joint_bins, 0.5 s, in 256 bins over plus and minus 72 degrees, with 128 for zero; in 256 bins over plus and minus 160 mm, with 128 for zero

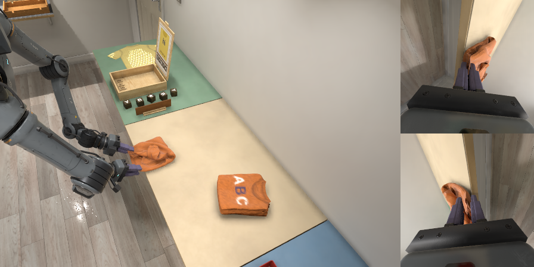R joints 34 18 -130 72 63 -54 -14, 386 -98 835, 84 6 -53, -54 2 -84, 20. L joints 33 17 -125 68 52 -38 -11, 402 36 830, 81 -29 -52, 53 -2 85, 7. Torso joints 714. Base. Camera 222 -883 1861, 38 59 -71, 87 -49 5

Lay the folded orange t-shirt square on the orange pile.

130 147 146 162 114 128 114 124 128 128 128 128 128 128 128 16 127 128 128 128
